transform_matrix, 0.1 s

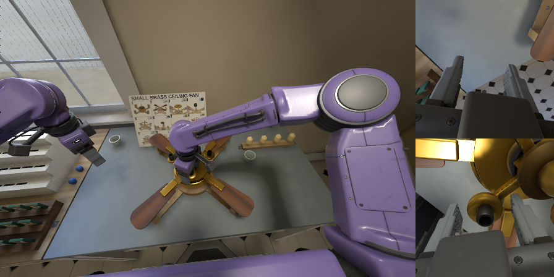R 389 34 190, 0 0 -100, 87 -49 0, 67. L 415 335 302, 0 0 -100, -70 -71 0, 55. Base. Camera 128 -7 672, 66 -6 -74, -9 -100 0
right matrix: 0.485 0.874 0.000 0.389 0.874 -0.485 0.001 0.034 0.002 0.000 -1.000 0.190; gripper: 0.067
left matrix: 0.715 -0.699 0.001 0.415 -0.699 -0.715 0.003 0.335 -0.001 -0.003 -1.000 0.302; gripper: 0.055
base: 0.000 0.000 0.000

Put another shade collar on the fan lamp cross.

right matrix: 0.485 0.874 -0.001 0.389 0.874 -0.485 0.001 0.034 0.000 -0.001 -1.000 0.191
left matrix: 0.715 -0.699 0.002 0.437 -0.699 -0.715 0.002 0.370 0.000 -0.003 -1.000 0.259; gripper: 0.082
